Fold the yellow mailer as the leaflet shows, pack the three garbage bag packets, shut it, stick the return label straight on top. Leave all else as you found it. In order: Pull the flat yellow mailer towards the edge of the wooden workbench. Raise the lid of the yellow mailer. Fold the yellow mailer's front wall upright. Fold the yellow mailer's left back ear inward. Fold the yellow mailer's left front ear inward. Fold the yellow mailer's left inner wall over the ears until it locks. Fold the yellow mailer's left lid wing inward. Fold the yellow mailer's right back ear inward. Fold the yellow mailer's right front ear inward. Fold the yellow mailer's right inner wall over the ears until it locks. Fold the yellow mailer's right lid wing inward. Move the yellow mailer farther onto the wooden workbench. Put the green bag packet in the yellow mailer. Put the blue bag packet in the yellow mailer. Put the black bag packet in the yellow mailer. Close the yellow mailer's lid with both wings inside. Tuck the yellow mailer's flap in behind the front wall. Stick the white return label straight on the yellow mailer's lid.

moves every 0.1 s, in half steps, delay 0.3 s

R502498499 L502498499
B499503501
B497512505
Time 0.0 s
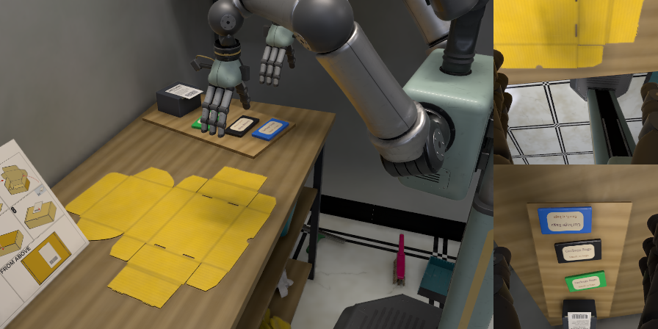C532 R525635597501600500449500414126t500425645i523574647m500574647r477574647e603557602 L489628511500600500551500586126t500576645i523426647m500426647r477426647e533554449

R503498497 B494525510
B492536514
B489546518
B487553521
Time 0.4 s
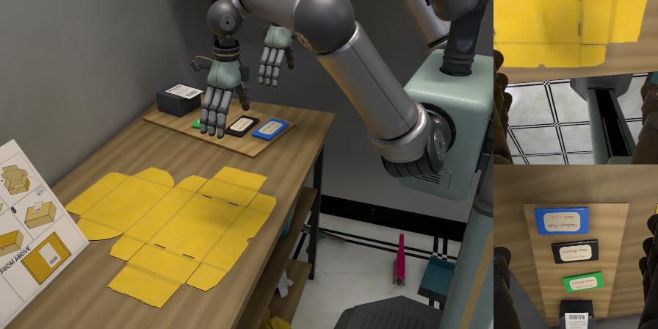C532 R524635594500600499450500414126t500425645i523574647m500574647r477574647e602557599 L489628508500600499550501587126t500576645i523426647m500426647r477426647e533554447

B486559524
L504498499 B485561525
B485562525
B485560524
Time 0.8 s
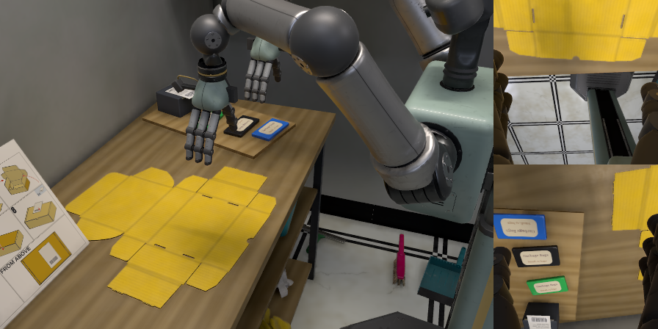C532 R514635570501600500454500411126t500425645i523574647m500574647r477574647e591556579 L483628482500600500546500589126t500576645i523426647m500426647r477426647e530554423

B487555522
B488548520
B491539516
B493528512
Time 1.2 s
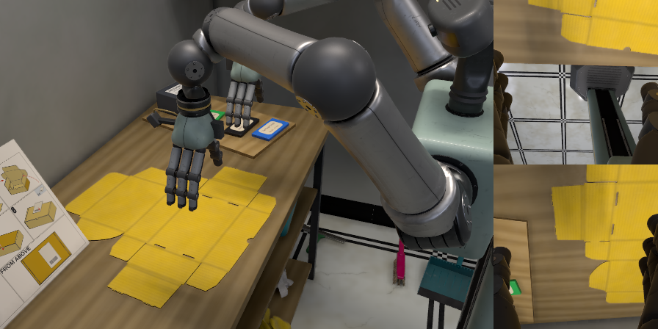C532 R500635530501600500461501408126t500425645i523574647m500574647r477574647e578556550 L477628440500600500538500593126t500576645i523426647m500426647r477426647e529554389

B496517507
hold
hold
hold
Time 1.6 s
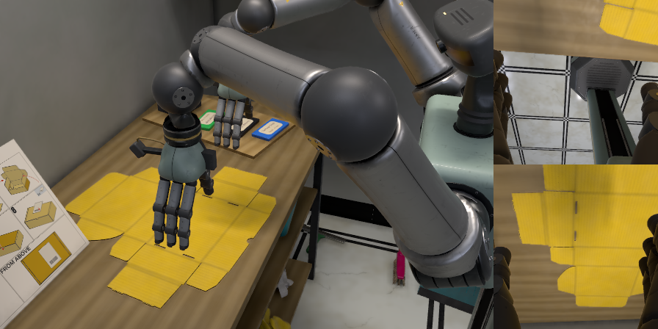C532 R495635510501600501465501406126t500425645i523574647m500574647r477574647e570557530 L475628419500600500534500594126t500576645i523426647m500426647r477426647e529554367

hold
hold
hold
hold
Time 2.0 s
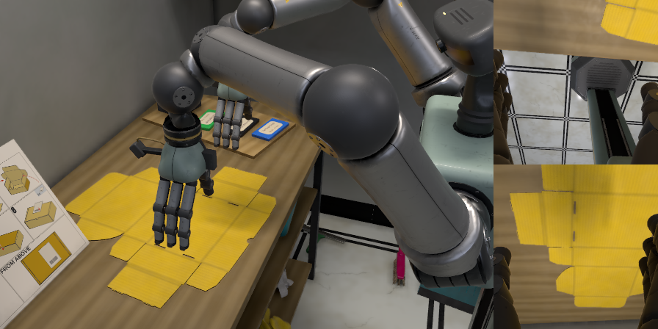C532 R494635510501600500466500406126t500425645i523574647m500574647r477574647e570557528 L475628419500600500534500594126t500576645i523426647m500426647r477426647e529554365

hold
hold
R502494502 L502492502
R504480500e496484498 L504480500e496482504
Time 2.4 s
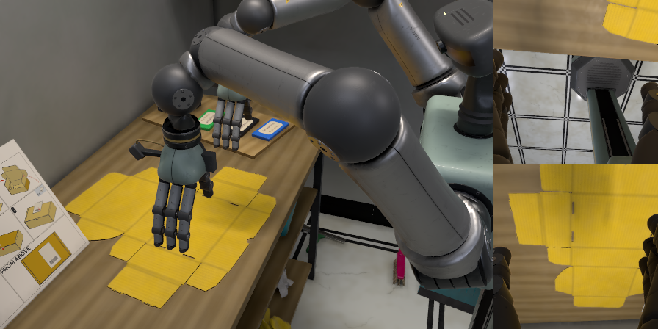C532 R494635509501600500466500406126t500425645i523574647m500574647r477574647e569557528 L475628417500600500534500594126t500576645i523426647m500426647r477426647e530554365

R504464500e496466498 L504464500e496466502
R504450500e496458496 L504450500e498456506
R504448500e497458492 L504448500e501456510
R502454500e496460494 L502454500e499458508
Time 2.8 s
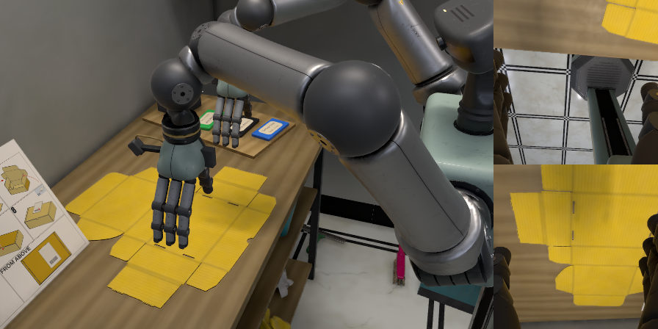C532 R494632509501600500466500406126t500425645i523574647m500574647r477574647e570555527 L475625418500600500534500594126t500576645i523426647m500426647r477426647e530552365

R502458502e494462496 L502458500e496460506
R502460502e496464498 L502460502e496462504
R502462500e496462498 L502460502e494462504
R504462500e496462498 L504460500e494462504
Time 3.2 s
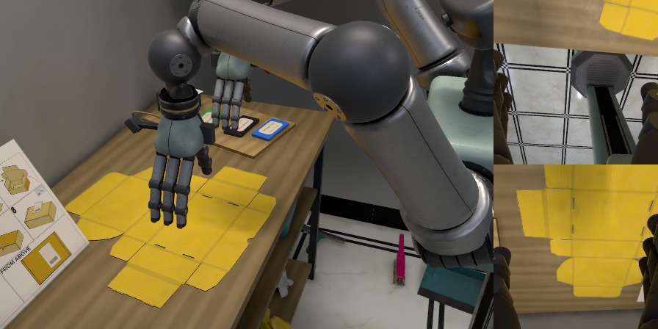C532 R494621509501600500466500406126t500425645i523574647m500574647r477574647e570545527 L475615418500600500534500594126t500576645i523426647m500426647r477426647e530542365

R504466502e494466502 L504466500e494464500
R502478502e492474505 L502478500e492472499
hold
hold
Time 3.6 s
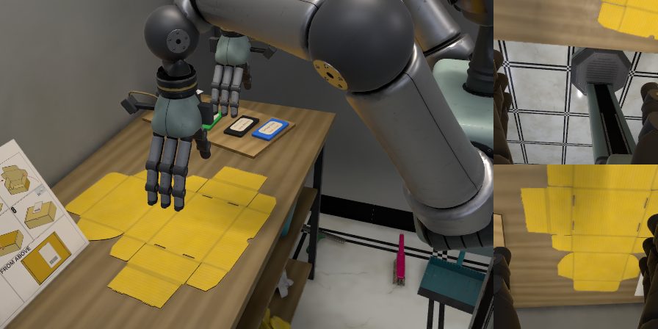C532 R494613509501600500466500406126t500425645i523574647m500574647r477574647e570537527 L475606418500600500534500594126t500576645i523426647m500426647r477426647e530534365

hold
R504496500 L504496502
hold
E493509
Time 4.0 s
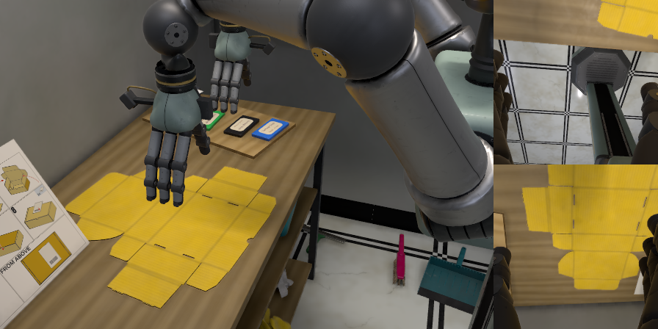C532 R494612509501600500466500406126t500425645i523574647m500574647r477574647e569533528 L475605418500600500534500594126t500576645i523426647m500426647r477426647e529530365

E475532
E452561
E436582
E436581
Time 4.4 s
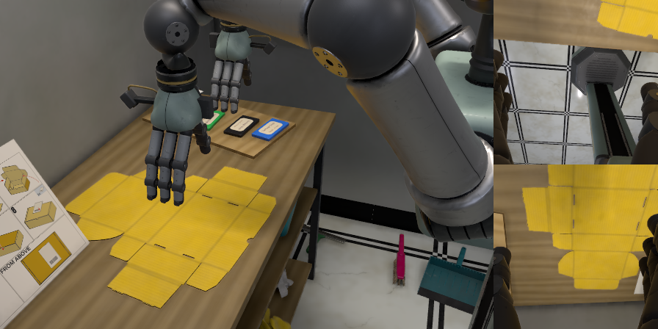C532 R494611509501600500466500406126t500425645i523574647m500574647r477574647e570533528 L475605418500600500534500594126t500576645i523426647m500426647r477426647e530530365

E454558
hold
hold
hold
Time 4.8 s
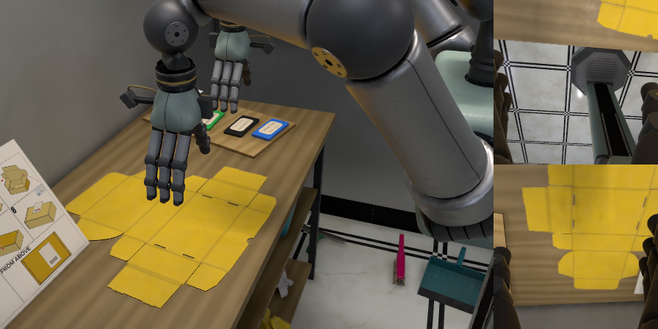C532 R494611509501600500466500406126t500425645i523574647m500574647r477574647e570533528 L475605418500600500534500594126t500576645i523426647m500426647r477426647e530530365

hold
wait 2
R475534528505502511500t500501500i500499500m500499500r500499500 L478528535503502507500
R447572556508504520500t500504500i500496500m500496500r500496500 L451560572506504515500
R434590570510504524500t500508500i500492500m500492500r500492500e469558556 L439574590508504519500
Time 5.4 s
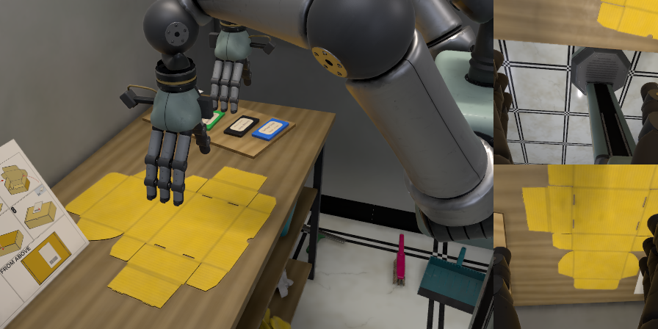C532 R494611509501600500466500406126t500425645i523574647m500574647r477574647e570533528 L475605418500600500534500594126t500576645i523426647m500426647r477426647e530530365

R434590572510504524500t500510500i500490500m500490500r500490500e469564556 L437574590508504519500e435550537
R437588569511504526500t500510500i500490500m500490500r500490500e469572556 L442572586510502520500e435554542
R438584566511506526500t500508499i500490499m500490499r500490499e472570548 L443570584510502520500e437560543
R439584564511506526500t500507499i500490499m500490499r500490499e472576544 L444570585510504520500e443558551
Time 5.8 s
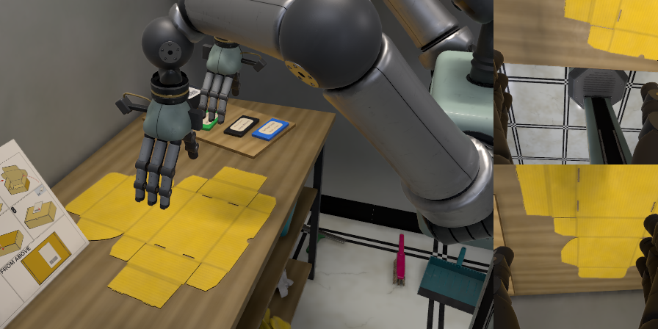C532 R484624518489599505464501407123t500429645i523569647m500569647r477569647e565540535 L466615430491600503536500593126t500576645i523426647m500426647r477426647e521535370

R438586566511504526500t500506500i500489500m500489500r500489500e474576537 L444572585510504520500
R435590568511504528500t500507500i500489500m500489500r500489500 L442572586508504520500
R435588568511504528500t500507500i500489500m500489500r500489500e474582526 L440572587508504520500
R438588564511504526500t500509500i500489500m500489500r500489500e475602529 L440572585508504520500
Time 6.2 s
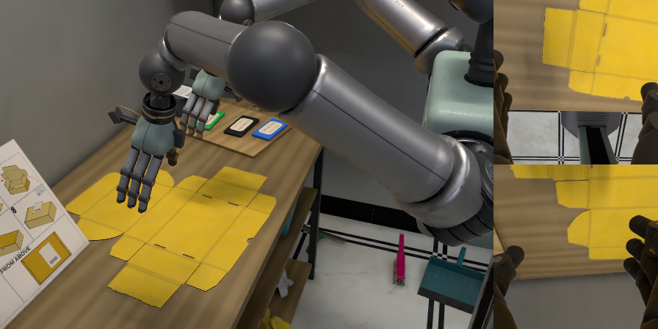C532 R471640531474596512461501408101t500438645i523557647m500557647r477557647e560555546 L454629446480598509537499593126t500576645i523426647m500426647r477426647e508547380

R445594561510504524500t500509500i500488500m500488500r500488500e477602522 L441572584510504520500
R462606544507504517500t500510500i500488500m500488500r500488500e479600511 L441572584510504520500
R477608524505502511500t500510500i500495500m500495500r500495500e481598506 L441572584511504521500e477588572
R493570509t500510500i500495500m500495500r500495500 L443574582510504520500e482598572
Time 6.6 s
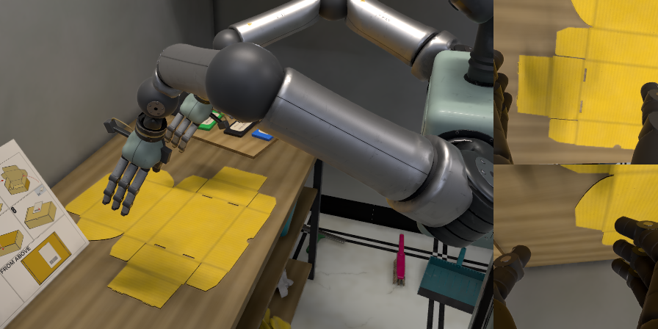C532 R455662547455587521457500410079t500446645i523543646m500543646r477543646e554573552 L438647467466593515540500591126t500576645i523426647m500426647r477426647e501558395

R501522502t500509500 L446580574508502519500
Rt500510499i500497500m500497500r500497500 L464592554506502515500e496604560
Rt500504499i500497500m500497500r500497500 L482602531505502511500e494614533
Rt500514497i500491498m500491498r500491498 L491570510e497580514
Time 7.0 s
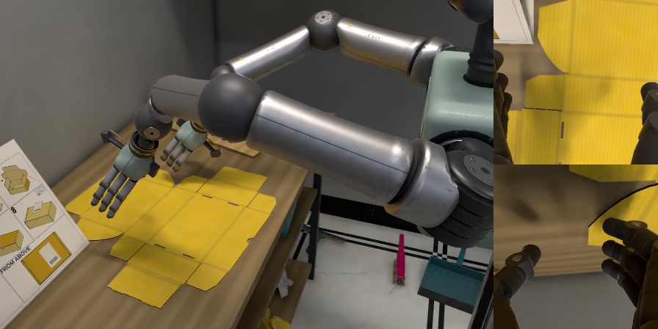C532 R448683554449582525456500410059t500457645i523533647m500533647r477533647e552591554 L424663486454586522543499590126t500576645i523426647m500426647r477426647e497575410

Rt500502500i500499500m500499500r500499500 L497524499
Rt500503500i500499500m500499500r500499500
R504498498t500499501i500504501m500504501r500504501
hold
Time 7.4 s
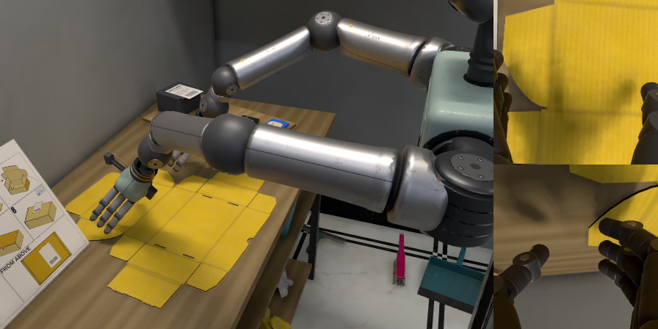C532 R449683554449582525456499410048t500464645i523530647m500530647r477530647e552591554 L419681494449582525544500590126t500576645i523426647m500426647r477426647e496594418

hold
R501498497
L505498496
R503496497
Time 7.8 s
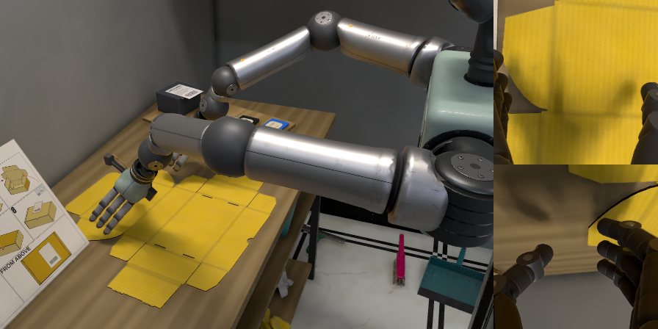C532 R449683554449582525456499410043t500468645i523529647m500529647r477529647e552591554 L419682494448582525544500590126t500576645i523426647m500426647r477426647e496594418

hold
L501498497
hold
R501504497 L501506497
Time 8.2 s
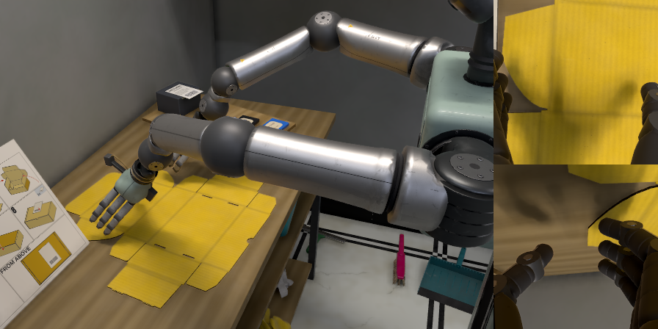C532 R448683554449582525456499410044t500468645i523530647m500530647r477530647e552591554 L419682494448582525544500590126t500576645i523426647m500426647r477426647e496594418

R500516494 L502516495
R499526492 L502526495
R501528491 L503528497
R505524487 L511522500
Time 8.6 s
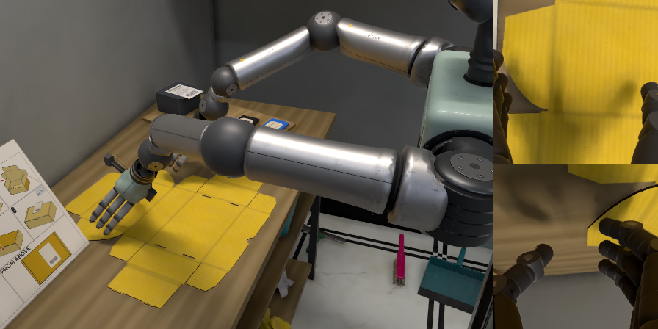C532 R448683554449582525456499410044t500468645i523530647m500530647r477530647e551591554 L419683493448582525544500590126t500576645i523426647m500426647r477426647e496594418

R510514481 L521512504
R513514479 L521506504
R509514485i500504501
Ri500506502 Lr500503501
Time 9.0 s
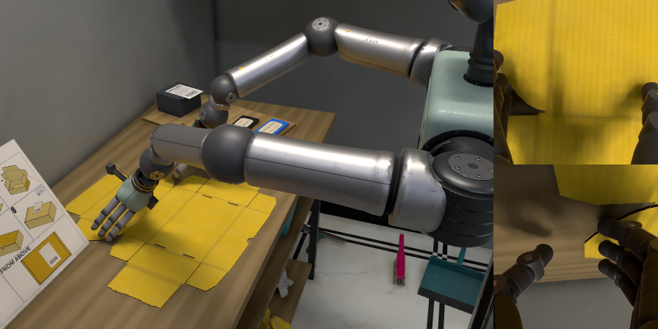C532 R448688552448582525456499410044t500468645i523528646m500530647r477530647e550594553 L419688493448582525544500590126t500576645i523426647m500426647r477426647e496598418

Ri500507502
Ri500508503 Lr500504502
Ri500509503 Lr500504502 B496500500
Lr500505502 B485499500
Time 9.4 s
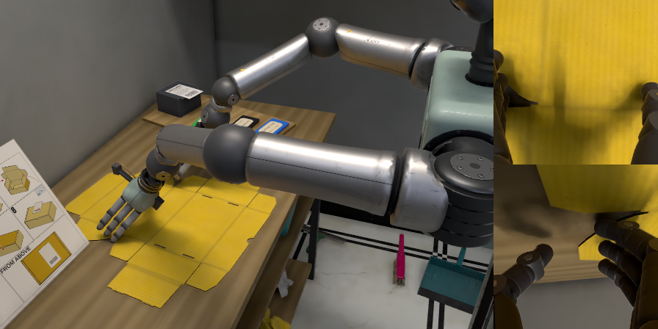C532 R449688550448582524456498410044t500468645i523526645m500530647r477530647e550594553 L422689494448582525544501590126t500576645i523426647m500426647r477423646e496598419

Ri500508503 B473498499
Ri500507503 Lr500507502 B471498499
Lr500508503 B481499499
hold
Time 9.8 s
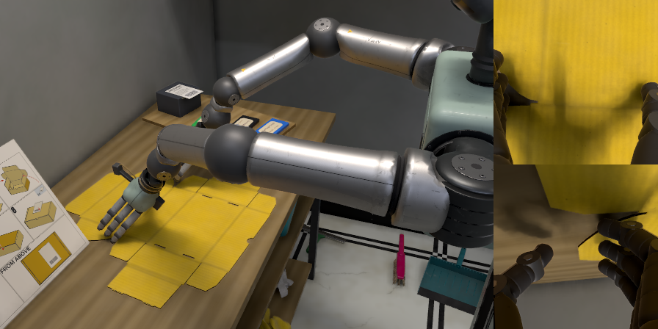C532 R450688549448582524455498411044t500468645i523530646m500530647r477530647e553594552 L423689494448582524544502590126t500576645i523426647m500426647r477423645e498597418

Ri500499500 Lr500499500
Ri500498500 L492510501501500497500r500497499
Ri500499501
L503504497
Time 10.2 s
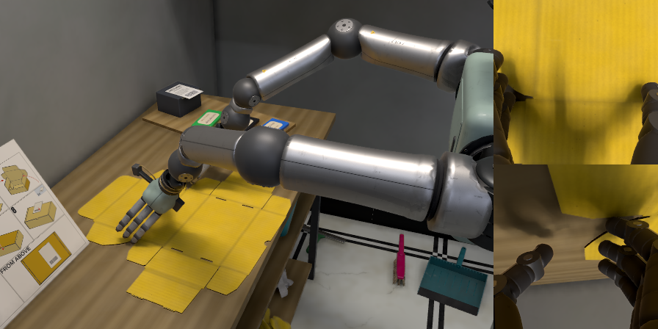C532 R461688546447581524455498411044t500468645i523536648m500530647r477530647e561595550 L434688491447581525544501590126t500576645i523426647m500426647r477429648e507598416

Ri500499502
Ri500498502
R505514502506500498500i500497502
Lr500501501
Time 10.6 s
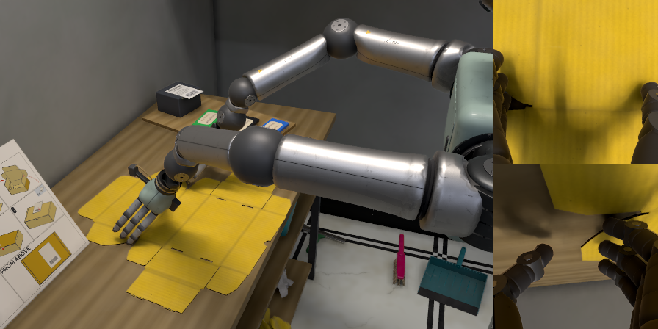C532 R459688546448582523456497410044t500468645i523534646m500530647r477530647e561594550 L432689492448582524544502590126t500576645i523426647m500426647r477425646e506598417

R500500500500500500500i500497501 L500500500500500500500
R508504499502500499500i500496501 L508504499
R520512496506498498500 L522510495504498498500
R539514490507496497500i500497500 L537510485r500503501
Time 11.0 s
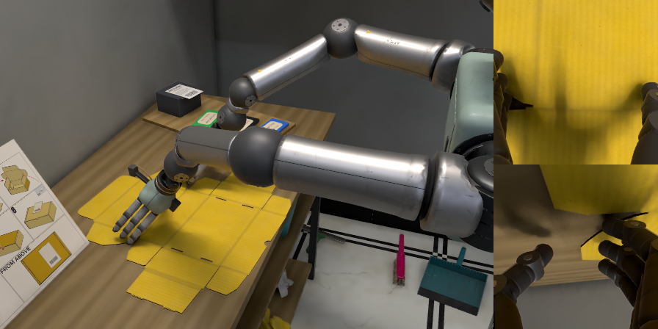C532 R459688546448582523456497410044t500468645i523533647m500530647r477530647e561594550 L432689492448582525544501590126t500576645i523426647m500426647r477425646e506598416

R553516482505494496500i500497499 L551510477503496497500r500505502
R558516478505494496500i500497499 L555510475503494497500r500507502
R558516478505494496500 L555510475503494497500r500508503
R556514477503492497500e515492515 L554510474503492497500
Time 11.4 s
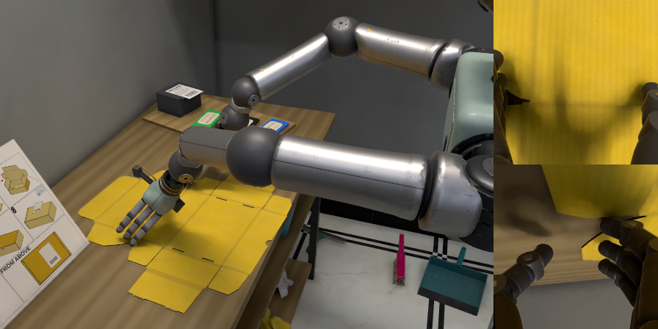C532 R462688545447581523457498410044t500468645i523531648m500530647r477530647e563593553 L435689491447581524544502590126t500576645i523426647m500426647r477422645e505596414

R557514475502492495500 L556510473505492496500r500509503
R557514476502492495500i500502501 L556510473505494496500
R557514475503492497500 L556510473505492496500r500510504
R544514482503494497500i500504501 L556510473505492496500
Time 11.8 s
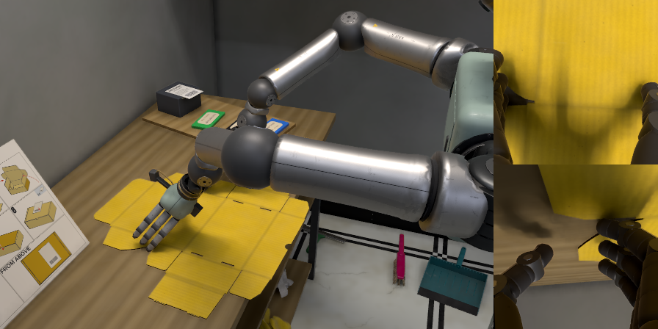C532 R473688540446581522461498408044t500468645i523528646m500530647r477530647e568591558 L446689486446581522541503591126t500576645i523426647m500426647r477423645e504593408

R525514492i500504502 L554510474504492494500r500509504
Ri500505502 L541512479r500510504
Ri500505502 L521512489
Ri500506502
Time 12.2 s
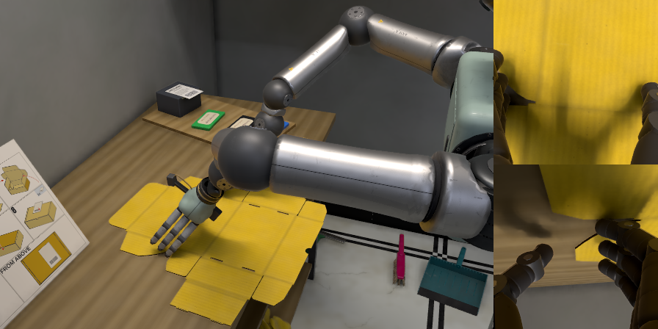C532 R483688536445581520464499407044t500468645i523527645m500530647r477530647e573590562 L457689481445581520537503593126t500576645i523426647m500426647r477424646e503591404

Ri500506503 L507512497
Ri500507503 L507510497r500510503
R516490487t500496500i500511503m500504500r500504500 L503482492511498495500
R531454470502498495500t500493500i500517502m500507500r500507500e503468497 L498436484519500492500
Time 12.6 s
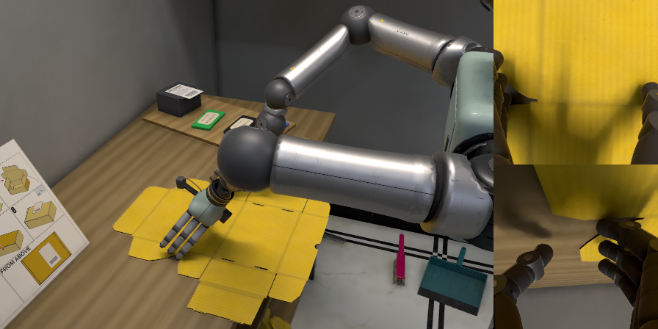C532 R483688536446582519465499406044t500468645i523528645m500530647r477530647e573590562 L462689479445582518536503593126t500576645i523426647m500426647r477425646e502590403

R547442446500498494500t500490500i500519500m500510500r500510500e498456490 L483412468534502488500r500503501
R568460423499500492500t500488500i500510498m500512500r500512500 L472424447550506484500r500495498
R579486409498500490500t500487500i500506498m500512500r500512500 L463446435558510483500r500493498
R581496408497498488500t500487500i500505499m500512500r500512500e470486469 L458456435561510481500r500494498
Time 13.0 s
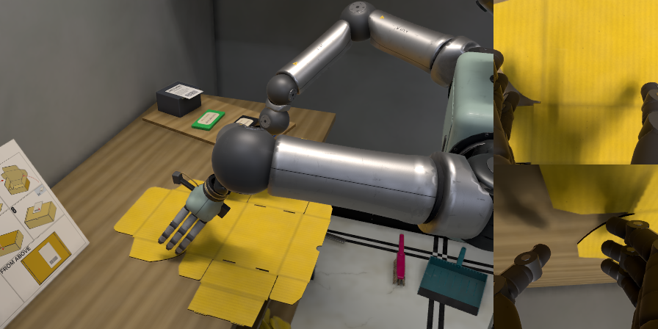C532 R487683532447583519466499406052t500464645i523540648m500534647r477534647e574587562 L461681477448582525536494593126t500576645i523426647m500426647r477434649e502587396

R581500413497500488500t500487500i500508500m500512500r500512500e466484464 L458462439561510481500r500496499
R583500412497500488500t500487500i500510500m500512500r500512500e458486455 L458464439561512481500
R582498410495498489500t500487500i500511500m500512500r500512500e458486450 L460464439561512481500
R584498409495498489500t500488500i500512500m500511500r500511500e455488443 L459466437561512481500
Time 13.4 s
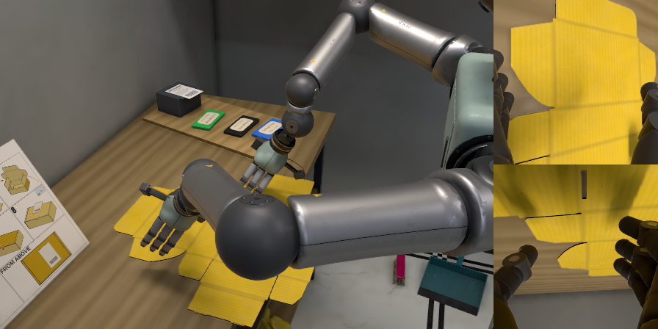C532 R502680515453587517466500406077t500453645i523548646m500547647r477547647e571581559 L454670466460572556538457582126t500576645i523426647m500426647r477428647e505590359

R582500410495500489500t500486500i500512500m500511500r500511500e454468424 L462476440560512484500
R583500412495500487500t500487500i500511500m500511500r500511500e455462412 L467490446562512488500
R573514425496500484500t500493501i500509500m500509500r500509500e462478423 L476516458560514493500
R552538446494500481500t500494500e470514454 L493546477552516500500
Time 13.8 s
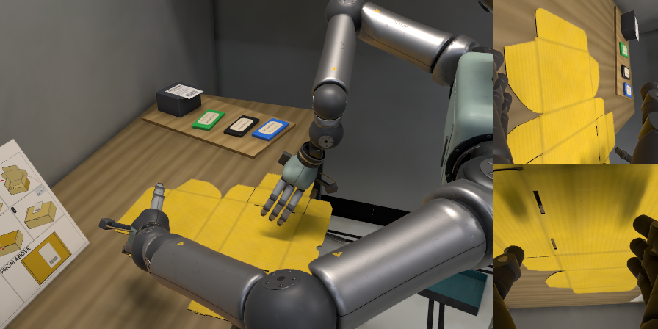C532 R523680493461591513467500406109t500437645i523563647m500563647r477563647e562578548 L444661452475540588533418546126t500576645i523426647m500426647r477426647e513602340

R534556467492500480500m500502500r500502500e479542481 L503566490545516505500
R519548483493500488500t500498499e487542499 L506552498528510504500
R510534494 L509524501511502500500
R506526498
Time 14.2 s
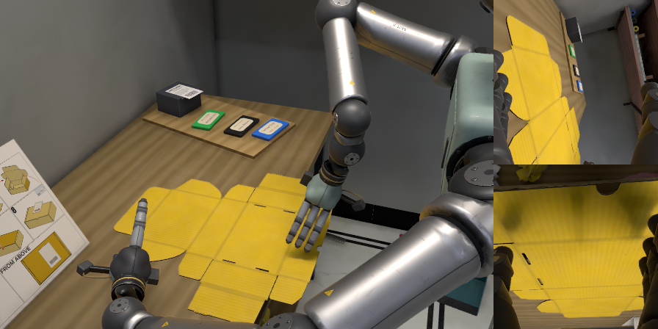C532 R536685478472595510467501406126t500426646i523574647m500574647r477574647e553574531 L440666444487501599533406506126t500576645i523426647m500426647r477426647e515622343

R504524498i500499500 L507500501
R503526501
R501526502
R501516502
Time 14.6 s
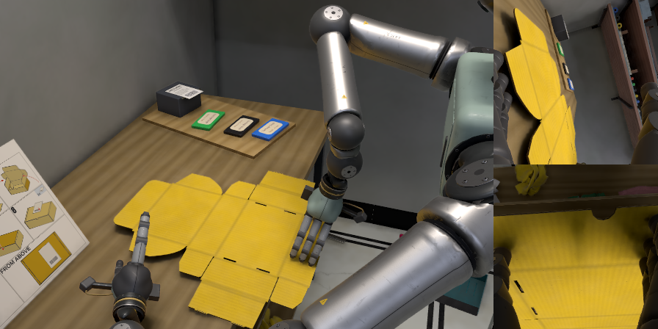C532 R538693476475597508467500405126t500425645i523575647m500574647r477574647e551581530 L440670444489492599534406496126t500576645i523426647m500426647r477426647e516634350

R503506501
hold
hold
Rr500499500
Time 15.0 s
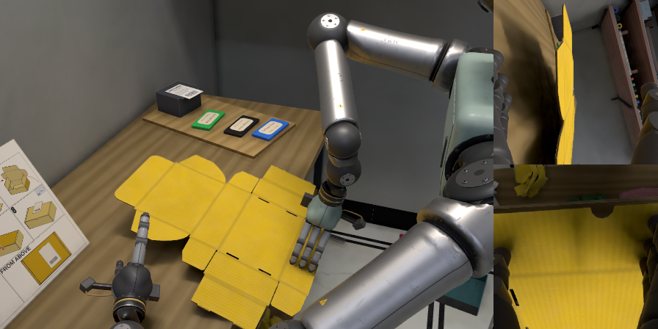C532 R538697476475597508467500405126t500425645i523574647m500574647r477574647e550585530 L440670444489492599534406496126t500576645i523426647m500426647r477426647e516635350

hold
L503496503
R502500504r500499500 L504496505
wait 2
Rt500499500
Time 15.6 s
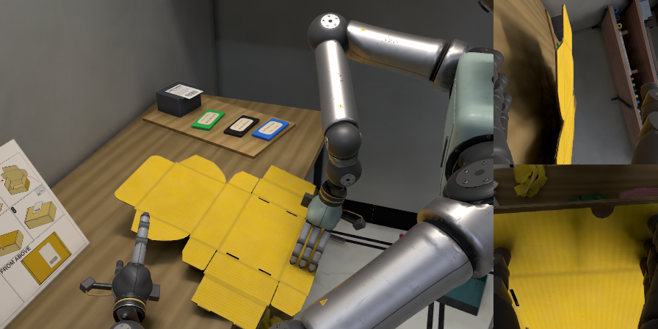C532 R538697476475597508467500405126t500425645i523574647m500574647r477574646e550585530 L440670444489492599534406496126t500576645i523426647m500426647r477426647e516635350

hold
L505498511
L512502540499504503500
L519506568499506503500
Rr500498501 L514504583498508501500
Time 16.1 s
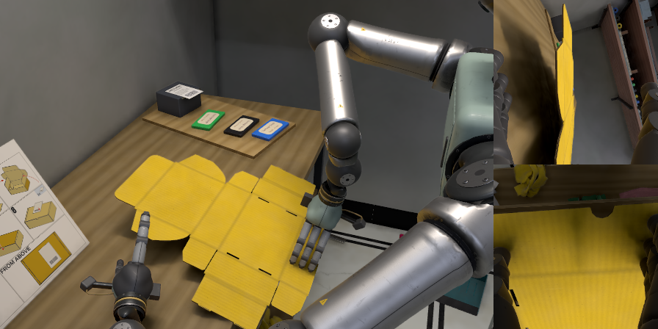C532 R538697477475597508467500405126t500424645i523574647m500574647r477574646e550585530 L440670444489492599534406496126t500576645i523426647m500426647r477426647e516635350

R501488502 L512496586496508502500
R497450503501500502500 L518488586496508502500
R483422507502498510500e518438508 L521488572496506502500
R456434514504496526500t500501500r500501500e516448507 L516490539
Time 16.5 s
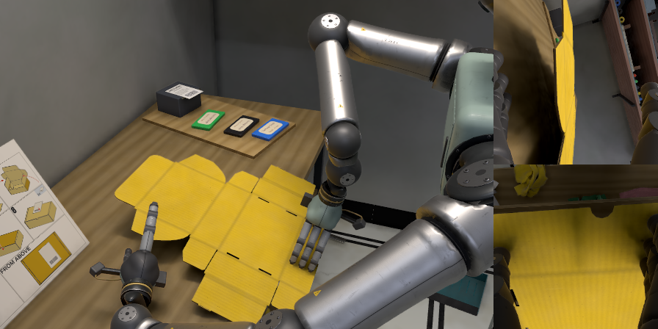C532 R538697477475597508467500405126t500424645i523574647m500574647r477574646e550585531 L443672457493493600535406496126t500576645i523426647m500426647r477426647e513636357

R431458522503496540500e510476504
R418474527504496548500 L502498499
R418490527504494548500
R432518524503496540500
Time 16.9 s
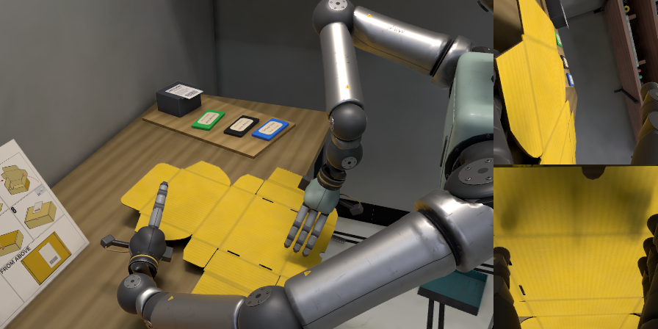C532 R532685479466594509469498405126t500424645i523574647m500574647r477573647e553575531 L446670471498495600535407496126t500576645i523426646m500426647r477426647e510634365

R451538518503498529500
R476538510502498516500
R495530504
R504526500e495520498
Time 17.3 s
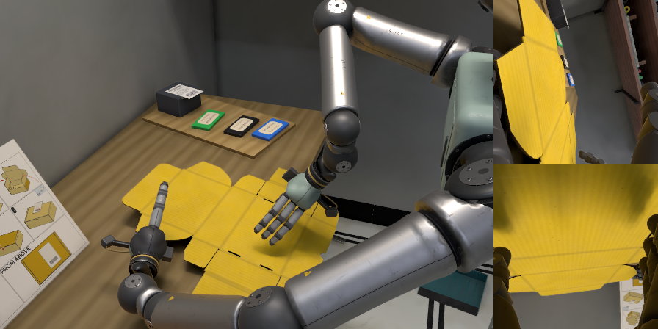C532 R514683484438577510474491404126t500425645i523574647m500574647r477574647e553579533 L446670471498495600535407496126t500576645i523426646m500426647r477426647e510634365

R506526500 L503486501498502496500
R506522500 L503456503494508490500r500501500
L506432504489512483500
L508420503486514477500
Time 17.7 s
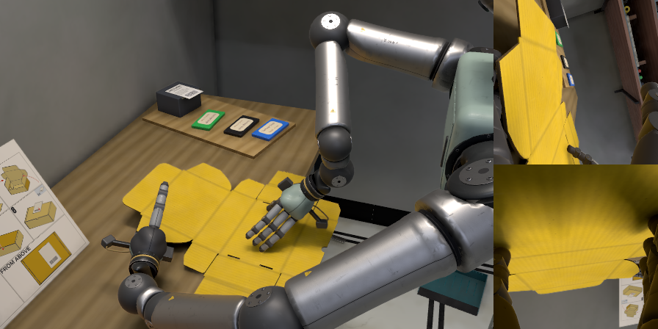C532 R510689485432572511475491404126t500424645i523574646m500574647r477574647e551585533 L446670471498495600535407496126t500576645i523426646m500426647r477425646e510634365

L513420501488516475500r500504502
Rt500501501 L518424497490520476500
L526430494492522475500r500507503
R507522501 L537438491494522481500
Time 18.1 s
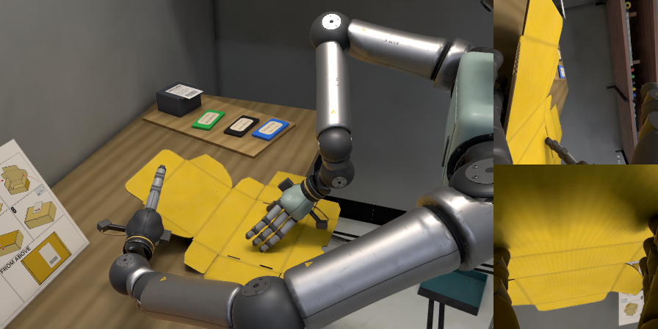C532 R510689485431572511475490404126t500424644i523574646m500574647r477574647e551586533 L447658471505501600523403500126t500576645i523426646m500426647r477422645e508624360

L549444488497522486500r500509504
L558452489498522490500r500510504
L564462487499522492500r500510504
L570478486497520497500r500509503
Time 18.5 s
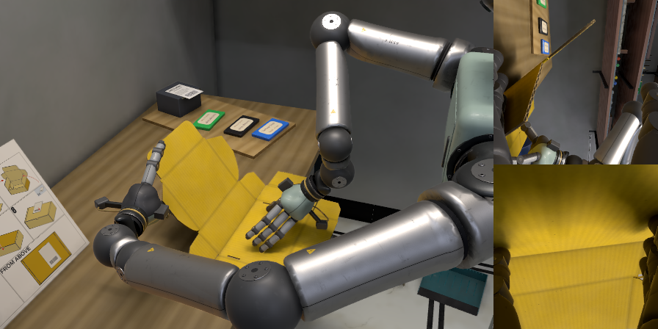C532 R510689485431572511475490404126t500424645i523574646m500574647r477574647e551585533 L453643469520505598507400503126t500576645i523426646m500426647r477422645e506614357

L573492489494516502500r500508503e507468475
L574502491493514503500
Ri500499501 L571514493490514502500r500504501
L559536497489512505500r500501501
